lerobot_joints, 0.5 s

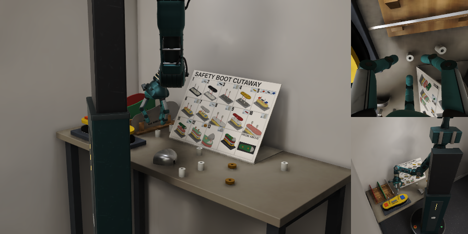R joints -75 23 75 40 -102 87, 121 420 135, 0 0 -100, 100 -10 0, 59, tips 0 -38 152, 33 19 153, -33 19 152. Torso joints 776. Base. Camera -245 -1390 662, 23 94 -27, 97 -24 0
{"j1.pos": -75.0, "j2.pos": 22.6, "j3.pos": 74.5, "j4.pos": 40.2, "j5.pos": -101.6, "j6.pos": 87.3, "grip.pos": 40, "thumb_x.pos": 0.0, "thumb_y.pos": -37.5, "thumb_z.pos": 152.2, "index_x.pos": 32.9, "index_y.pos": 19.0, "index_z.pos": 152.8, "middle_x.pos": -32.6, "middle_y.pos": 18.8, "middle_z.pos": 152.5, "t1.pos": 775.6, "forward.pos": 0.0, "left.pos": 0.0, "turn_left.pos": 0.0}

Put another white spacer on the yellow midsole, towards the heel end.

{"j1.pos": -74.6, "j2.pos": 23.5, "j3.pos": 70.1, "j4.pos": 39.8, "j5.pos": -99.5, "j6.pos": 84.3, "grip.pos": 39, "thumb_x.pos": 0.0, "thumb_y.pos": -37.1, "thumb_z.pos": 152.2, "index_x.pos": 33.0, "index_y.pos": 18.5, "index_z.pos": 152.9, "middle_x.pos": -32.7, "middle_y.pos": 18.5, "middle_z.pos": 152.5, "t1.pos": 775.6, "forward.pos": 0.0, "left.pos": 0.0, "turn_left.pos": 0.0}
